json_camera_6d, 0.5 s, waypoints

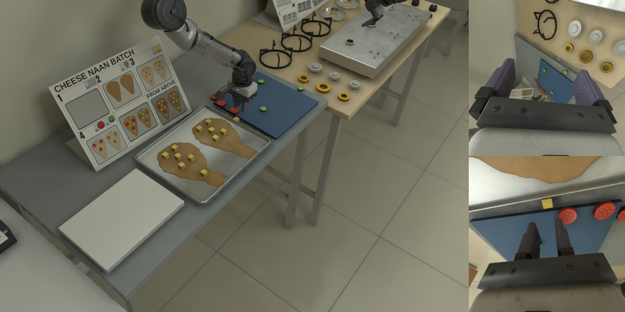R 26 -183 1552, 0 69 73, -78 -46 43, 26. L 456 -530 1580, -55 16 82, 53 82 20, 94. Base. Camera 1065, 1 -69 -72
{"right": {"position": [0.026, -0.183, 1.552], "rotation": [-0.626, 0.565, -0.538, -0.780, -0.456, 0.429], "gripper": 0.026}, "left": {"position": [0.456, -0.530, 1.580], "rotation": [0.646, -0.547, 0.533, 0.534, 0.822, 0.197], "gripper": 0.094}, "base": [0.000, 0.000, 0.000]}

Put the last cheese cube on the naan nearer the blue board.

{"right": {"position": [0.033, -0.159, 1.587], "rotation": [-0.632, 0.557, -0.538, -0.775, -0.457, 0.437], "gripper": 0.028}, "left": {"position": [0.456, -0.530, 1.580], "rotation": [0.635, -0.559, 0.533, 0.543, 0.814, 0.206], "gripper": 0.094}, "base": [0.000, 0.000, 0.000]}
